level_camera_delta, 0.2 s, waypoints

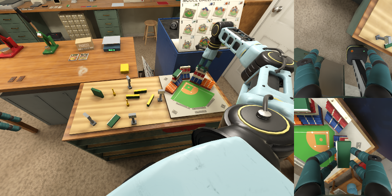R 359 440 577, 0 100 -1, 59 1 81, 29, tips 19 -21 131, 19 24 131, -19 23 131, -19 -22 131. L -480 331 113, 0 100 0, 85 0 53, 112, tips 19 66 131, 19 -66 131, -19 -66 131, -19 66 131. Base. Head -32 53. Camera 579, 0 80 61, 100 0 0

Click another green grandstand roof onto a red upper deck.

R499500499500500500485t500510497i500483495m500483495r500516495 L500500500 B500500500 E500500
